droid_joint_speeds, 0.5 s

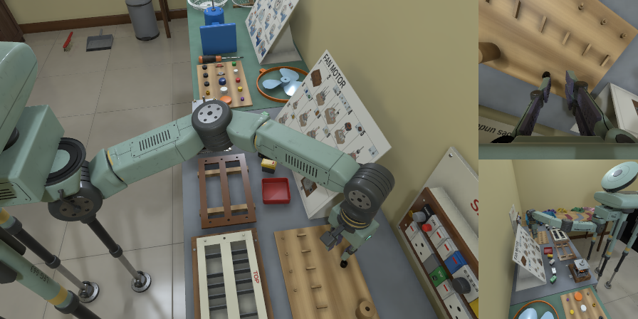R joints -18 103 91 66 78 94 105, 831 -176 59, 0 0 -100, -44 90 0, 26. Torso joints 552. Base. Camera 571 -477 770, 6 66 -75, 99 -14 -4

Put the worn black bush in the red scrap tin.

[0.16, -0.03, 0.03, -0.19, 0.02, 0.00, 0.03, 0.78, 0.000, 0.000, 0.000, 0.000]
